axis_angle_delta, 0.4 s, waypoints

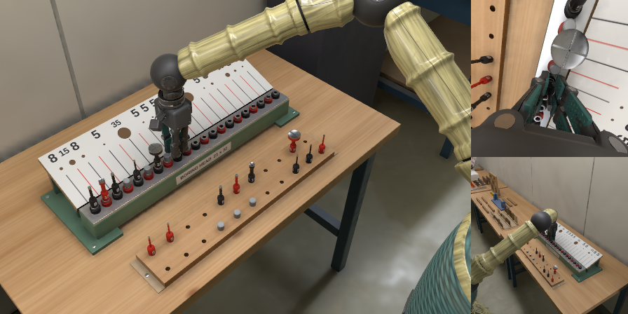R 859 -147 121, 0 1 -100, 97 -24 0, 13. Base. Camera 219 600 1043, 37 -61 -70, -85 -53 0

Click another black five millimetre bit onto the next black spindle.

position: 0.0 0.0 -1.2; rotation: -0.93 -0.27 -0.23 0.1; gripper: 0.0
base: 0.0 0.0 0.0
